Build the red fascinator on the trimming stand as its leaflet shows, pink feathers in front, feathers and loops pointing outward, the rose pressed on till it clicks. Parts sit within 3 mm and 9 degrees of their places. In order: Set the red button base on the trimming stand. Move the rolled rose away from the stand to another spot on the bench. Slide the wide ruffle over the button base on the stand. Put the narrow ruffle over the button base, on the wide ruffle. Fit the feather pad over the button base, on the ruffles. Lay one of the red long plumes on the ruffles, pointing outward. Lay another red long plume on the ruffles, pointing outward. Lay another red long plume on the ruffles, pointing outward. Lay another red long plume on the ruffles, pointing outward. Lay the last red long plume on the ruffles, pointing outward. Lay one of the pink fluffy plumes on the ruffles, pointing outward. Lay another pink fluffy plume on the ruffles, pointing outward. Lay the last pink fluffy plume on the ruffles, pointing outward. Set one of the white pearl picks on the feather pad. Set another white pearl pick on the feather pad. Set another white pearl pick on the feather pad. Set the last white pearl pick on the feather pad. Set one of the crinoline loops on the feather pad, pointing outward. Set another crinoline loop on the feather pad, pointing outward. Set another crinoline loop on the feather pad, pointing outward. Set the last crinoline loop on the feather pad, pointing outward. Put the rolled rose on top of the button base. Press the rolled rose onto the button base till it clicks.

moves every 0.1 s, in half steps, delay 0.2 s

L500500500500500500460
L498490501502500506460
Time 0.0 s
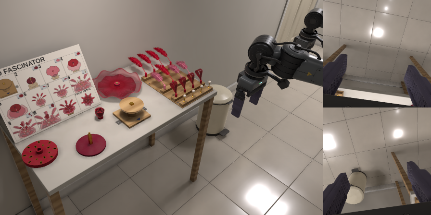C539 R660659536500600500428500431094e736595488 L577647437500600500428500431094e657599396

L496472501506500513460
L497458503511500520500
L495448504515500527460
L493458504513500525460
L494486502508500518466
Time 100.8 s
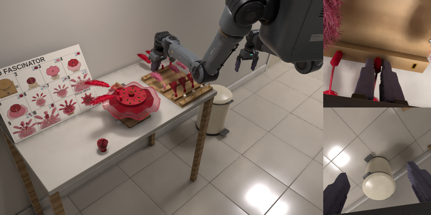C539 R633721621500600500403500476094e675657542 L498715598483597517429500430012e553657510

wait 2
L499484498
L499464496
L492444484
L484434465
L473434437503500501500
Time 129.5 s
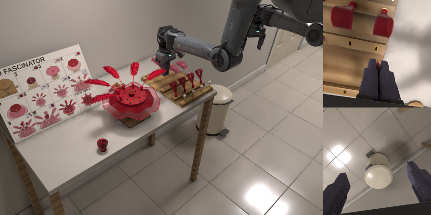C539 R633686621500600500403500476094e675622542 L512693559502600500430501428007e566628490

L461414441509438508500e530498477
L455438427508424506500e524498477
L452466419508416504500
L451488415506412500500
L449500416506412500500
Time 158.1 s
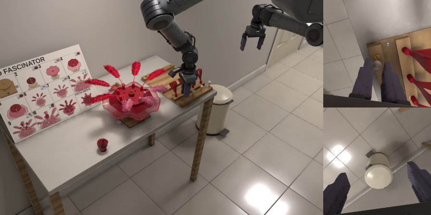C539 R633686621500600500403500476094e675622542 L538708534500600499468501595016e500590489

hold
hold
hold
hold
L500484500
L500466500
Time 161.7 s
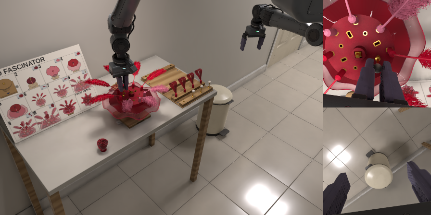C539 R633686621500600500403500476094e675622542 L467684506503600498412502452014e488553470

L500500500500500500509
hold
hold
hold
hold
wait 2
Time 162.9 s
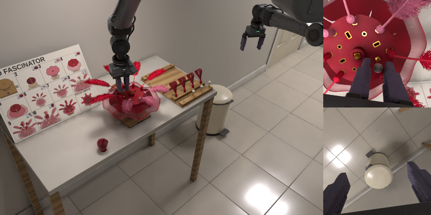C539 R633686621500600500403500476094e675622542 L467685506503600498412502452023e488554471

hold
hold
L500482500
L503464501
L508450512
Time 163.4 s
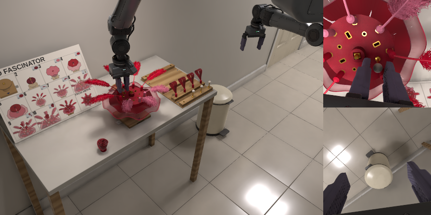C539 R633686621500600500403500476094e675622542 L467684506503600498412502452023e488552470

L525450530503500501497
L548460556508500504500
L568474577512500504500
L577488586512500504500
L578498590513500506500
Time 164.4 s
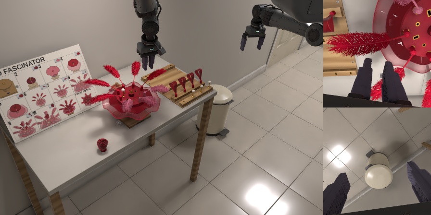C539 R633686621500600500403500476094e675622542 L494672537496599512412502452020e487554473

L577510592513500506500
L578516588513500506500
L575522587513500506500
L572536584511500507500
L565548575510500505500
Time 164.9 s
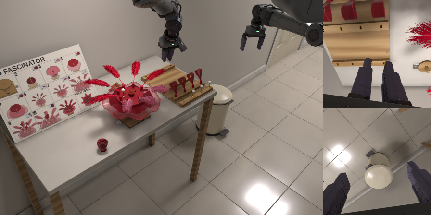C539 R633686621500600500403500476094e675622542 L515675562490597524412503453020e491572486

L544564551508500504500
L522574522e529540524
L506568506502500499500
L500552500502500499500
L500522494500500500500
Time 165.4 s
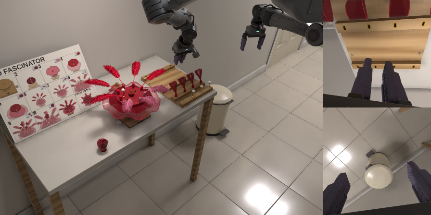C539 R633686621500600500403500476094e675622542 L530690579486594531412502453020e501590499

L508496485497500499500
L521486461490500495500
L537490433482500491500
L553498411475500489500
L559508398471500489500e502506493
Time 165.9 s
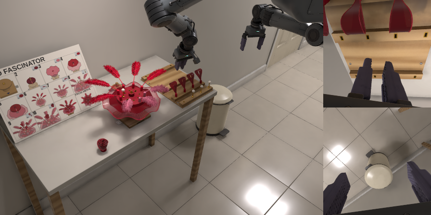C539 R633686622500600500403500476094e675622542 L532695575488595528412503453020e502592499

L560516400473500488500e505508496
L551520411475500489500
L536526437481500494500
L521528468491500497500
L508518487
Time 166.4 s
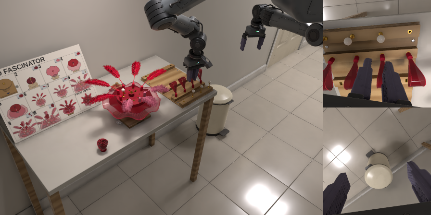C539 R633686621500600500403500476094e675622542 L547698550498600505412501452020e503593496

L501504496497500499500
hold
hold
L500518500
L498536501500500500497
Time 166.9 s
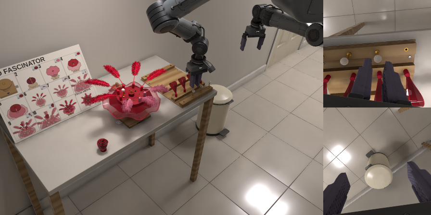C539 R633686622500600500403500476094e675622542 L550701546500600500412500452020e505596496

L500542500
L500536500
L500522500
hold
L498500501500500500497
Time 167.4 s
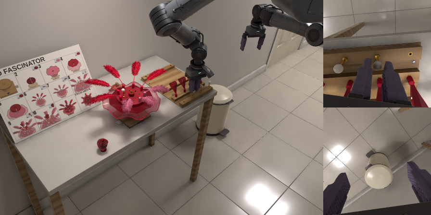C539 R633686621500600500403500476094e675622542 L549709546500600500412500452020e508599496

hold
L499500498500500500497
hold
hold
L500500500501500502496
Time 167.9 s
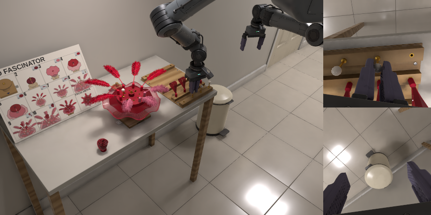C539 R633686621500600500403500476094e675622542 L549710546500600500412500452014e508599496

L500500500500500500509
L500500500500500500500
hold
Le504508488
Le512518473
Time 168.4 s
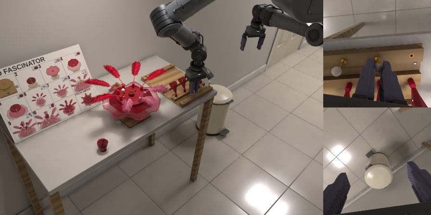C539 R633686621500600500403500476094e675622542 L549710546500600500412500452013e508599496

Le518524466
Le520524466
Le522524465
Le527526466
Le528526465
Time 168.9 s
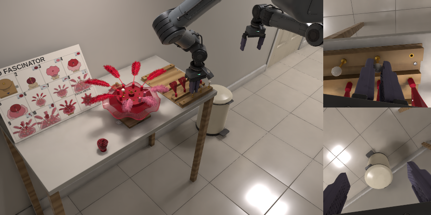C539 R633686621500600500403500476094e675622542 L550710546500600500412500452014e512604490

L500500500e531524466
Le534524468
L500494500e528520472
L500480500
L496462499500498500500
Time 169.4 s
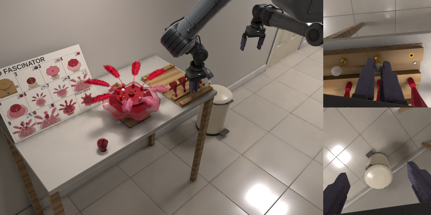C539 R633686621500600500403500476094e675622542 L549710545500600500412500452014e521612479

L485444494500492500500
L470432480500484500500
L449426466500472500500
L430428456498460501500e442442465
L420436449497454499500e431422464
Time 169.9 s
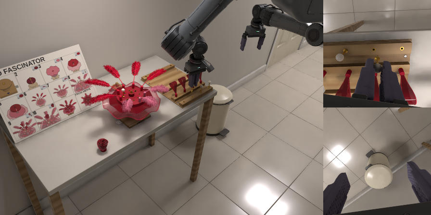C539 R633686622500600500403500476094e675622542 L546698544500600501415500447014e518609475

L415442446499452498500
L414446444500452500500
L415448446500452500500
L415450448500452500500e470416449
L417452447500452500500e484426446
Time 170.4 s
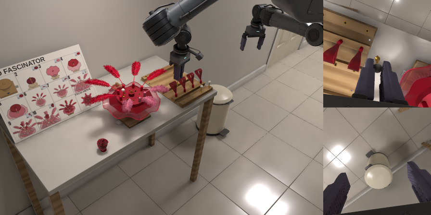C539 R633686621500600500403500476094e675622542 L525681529500600500445500417014e503589462

L419454447498454501500e496440444
L415454446498454501500e516466440
L410460444500450500500e530488437
L407472442501448502500
L413494447499452503500
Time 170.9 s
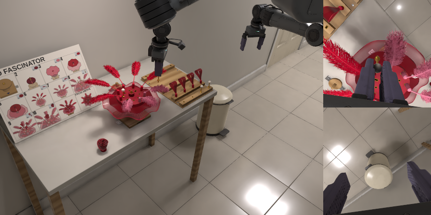C539 R633686621500600500403500476094e675622542 L502667515500600500487500401014e500571447

L425520453498458501500
L447550467500470500500
L466568480501482502500e512532504
L484560491e517542507
L497542499501498502500
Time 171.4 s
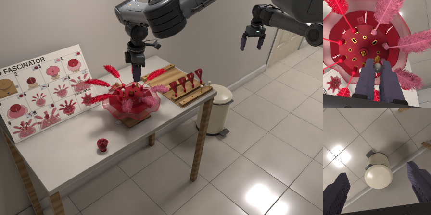C539 R633686621500600500403500476094e675622542 L480671501500600500530500404014e507575439

L501522502
L500506500
hold
hold
L500512500503500495500
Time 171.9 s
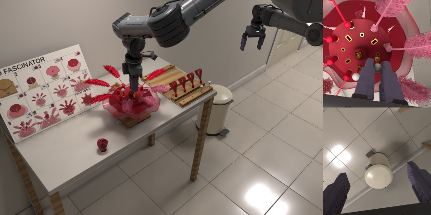C539 R633686621500600500403500476094e675622542 L479679500499600500532500405014e509579440

L497524499505500490500
L499528498
L499526498
L502516499
L500504500
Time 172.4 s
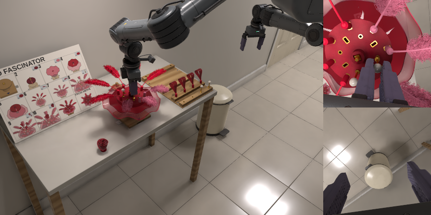C539 R633686621500600500403500476094e675622542 L479684500504600502532501405014e509581441

hold
hold
L500500500
hold
hold
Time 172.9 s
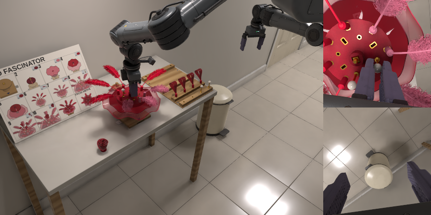C539 R633686621500600500403500476094e675622542 L479685500504600502532501405014e509582442

hold
hold
L500500500500500500510
L500500500500500500509
hold
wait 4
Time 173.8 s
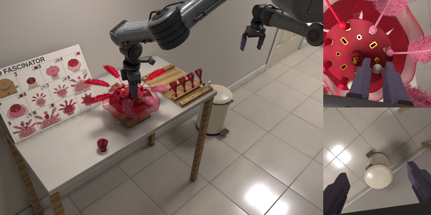C539 R633686621500600500403500476094e675622542 L479685500504600502532501405023e509582442

hold
hold
hold
hold
hold
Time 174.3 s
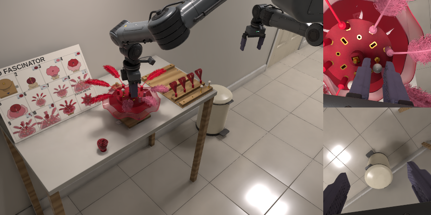C539 R633686621500600500403500476094e675622542 L479685500504600502532501405023e509582442

hold
hold
hold
hold
hold
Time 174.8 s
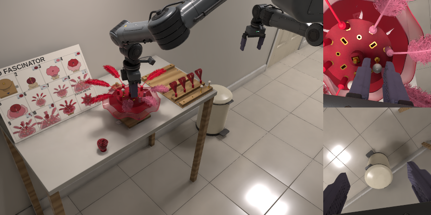C539 R633686621500600500403500476094e675622542 L479685500504600502532501405023e509582442

hold
L500484500
L501464502501500504500
L500446506504500520500e532502458
L508438512508500535500e565526442
L532446527508500537500e584550453
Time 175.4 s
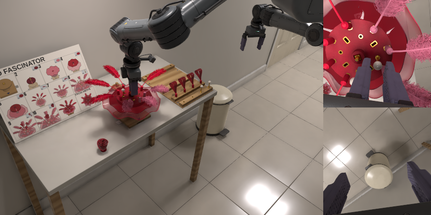C539 R633686621500600500403500476094e675622542 L479681500502600503532502405023e509580440

L555458545507500534497e578558474
L577482561505500522500
L592506566505500509500
L597524569504500501500
L600534566502500493500e532566546
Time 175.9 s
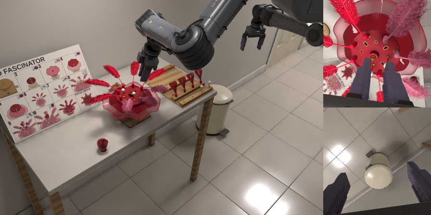C539 R633686621500600500403500476094e675622542 L492669511473596509529517406023e527594433

L598538566503500489500e550578555
L598540566503500489500e578584556
L597542565503500489500e607580555
L600542566502502487500e609564550
L599540564500502487500e583542540
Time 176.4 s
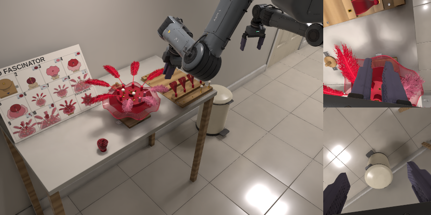C539 R633686621500600500403500476094e675622542 L516678528479597511530517406020e539610444

L595540565501500489500e537524534
L595542563501500489500e503516539
L594544560498500488500e493516549
L588546555494500487500
L577548548490500489500
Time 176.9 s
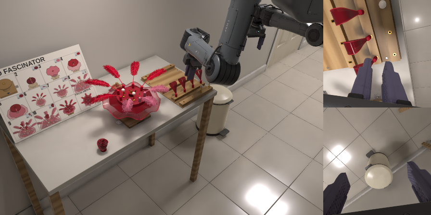C539 R633686621500600500403500476094e675622542 L546691548491599511531513406020e555622460

L552540531487500492500
L527530512485500494500
L511516503
hold
hold
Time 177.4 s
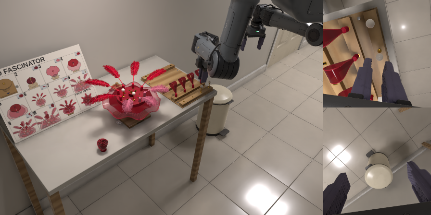C539 R633686622500600500403500476094e675622542 L561701557499600501532501405020e561626473

hold
L499518498
L499536496500500500497
L499540496
L500534500
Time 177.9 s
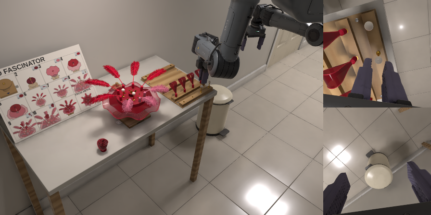C539 R633686621500600500403500476094e675622542 L561703557500600500532501405020e560626473

L500522500
hold
L499500498500500500497
hold
L500500500500500500497
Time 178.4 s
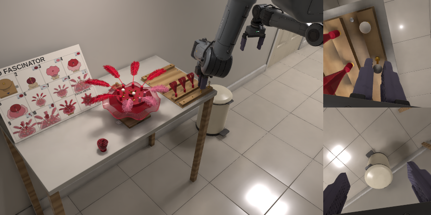C539 R633686621500600500403500476094e675622542 L561710556500600500532500405014e555626474

hold
hold
L500500500500500500496
L500500500500500500509e523504492
Le542506486
Le542504486
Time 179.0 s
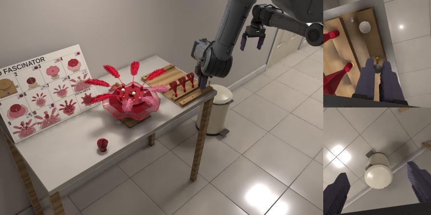C539 R633686621500600500403500476094e675622542 L561710556499600500532501405014e555626474

Le537502490
Le535502492
Le534502495
Le530500496
L500498500e529500499
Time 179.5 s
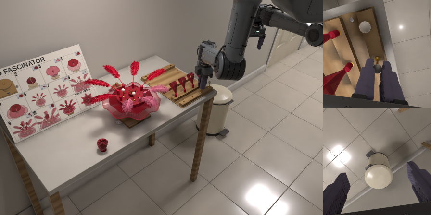C539 R633686621500600500403500476094e675622542 L561710556500600500532500405014e568627471

L500484500e518500496
L500468500
L496442499
L493418498
L485400494
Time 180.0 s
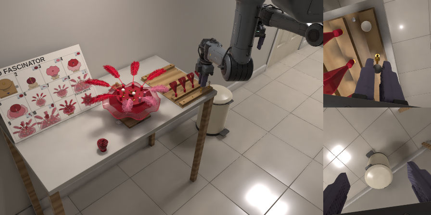C539 R633686621500600500403500476094e675622542 L561705556500600500532501405014e572627470

L473392488
L453396478
L434406473
L419424466
L407440461
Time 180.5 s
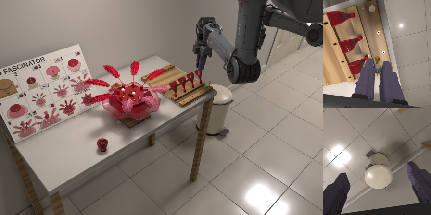C539 R633686621500600500403500476094e675622542 L553678553500600501532501405014e576625465

L397456456
L392472454
L389482453
L387486453
L387488453
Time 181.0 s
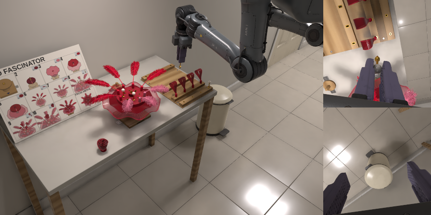C539 R633686621500600500403500476094e675622542 L526665541500600501532501405014e583626471

L387490453
L387494451
L387498451
L387512453
L393526456
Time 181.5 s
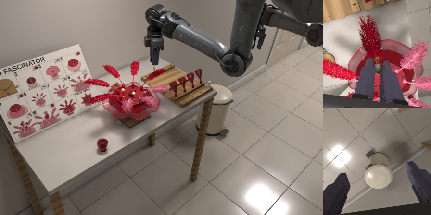C539 R633686621500600500403500476094e675622542 L493662526500600501532501405014e571628485

L412548464
L436566473
L463564485
L485550494
L496528499
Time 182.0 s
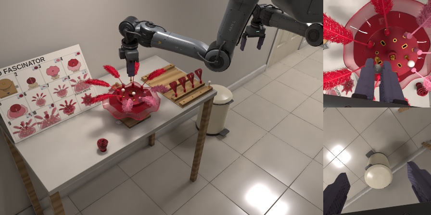C539 R633686621500600500403500476094e675622542 L473673517500600500532500405014e559627489

hold
L500502500
hold
hold
hold
L500512500502500499500
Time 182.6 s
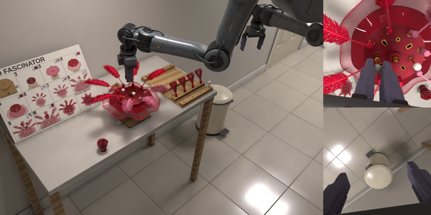C539 R633686621500600500403500476094e675622542 L472679517500600500532500405014e559627489

L500524500503500497500
L500528500503500495500
L498526501503500497500
L500516500
hold
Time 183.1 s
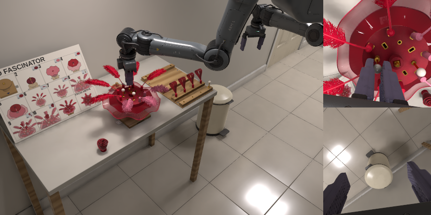C539 R633686621500600500403500476094e675622542 L472683517502600502532501405014e558627491

L500500500
hold
hold
hold
hold
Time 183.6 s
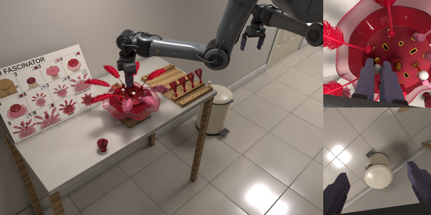C539 R633686621500600500403500476094e675622542 L472685517502600503532502405014e558627492

L500500500500500500510
L500500500500500500509
hold
hold
hold
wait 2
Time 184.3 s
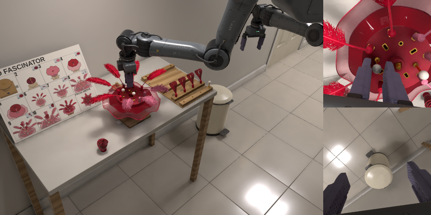C539 R633686621500600500403500476094e675622542 L472685517502600503532502405023e558627492

hold
hold
hold
hold
hold
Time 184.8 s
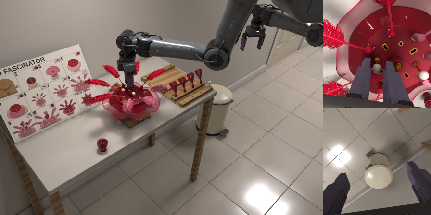C539 R633686621500600500403500476094e675622542 L472685517502600503532502405023e558627492

L500496500
L500482500
L503464501
L510442505
L525428513
